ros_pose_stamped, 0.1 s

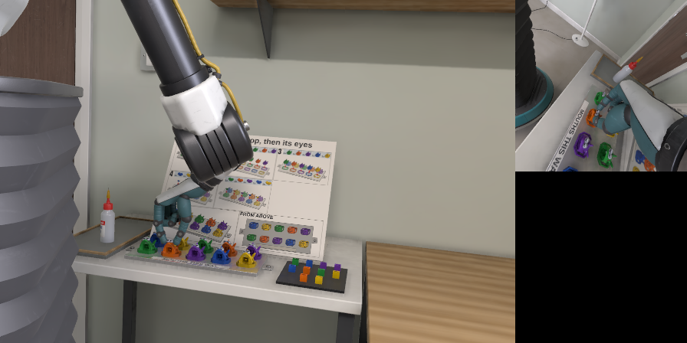R 380 -300 46, -7 4 -100, 41 91 1, 5, tips 15 32 124, 16 60 126, 6 44 71, -10 40 63, -22 39 57. Base. Camera -623 -263 336, 97 -21 -13, -21 -98 6
pose: {position: {x: 0.3795, y: -0.3001, z: 0.0456}, orientation: {x: -0.207, y: -0.978, z: -0.014, w: 0.039}}
gripper: {position: 0.0049}
thumb: {thumb_x: 0.0149, thumb_y: 0.0319, thumb_z: 0.1242}
index: {index_x: 0.0156, index_y: 0.0597, index_z: 0.1255}
middle: {middle_x: 0.0060, middle_y: 0.0438, middle_z: 0.0711}
ring: {ring_x: -0.0096, ring_y: 0.0403, ring_z: 0.0631}
little: {little_x: -0.0216, little_y: 0.0395, little_z: 0.0570}
base: {forward: 0.0000, left: 0.0000, turn_left: 0.000}

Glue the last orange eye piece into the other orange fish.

pose: {position: {x: 0.3788, y: -0.3011, z: 0.0443}, orientation: {x: -0.207, y: -0.978, z: -0.014, w: 0.039}}
gripper: {position: 0.0000}
thumb: {thumb_x: 0.0151, thumb_y: 0.0359, thumb_z: 0.1232}
index: {index_x: 0.0160, index_y: 0.0557, index_z: 0.1243}
middle: {middle_x: 0.0059, middle_y: 0.0437, middle_z: 0.0708}
ring: {ring_x: -0.0096, ring_y: 0.0403, ring_z: 0.0635}
little: {little_x: -0.0213, little_y: 0.0394, little_z: 0.0578}
base: {forward: 0.0000, left: 0.0001, turn_left: 0.000}
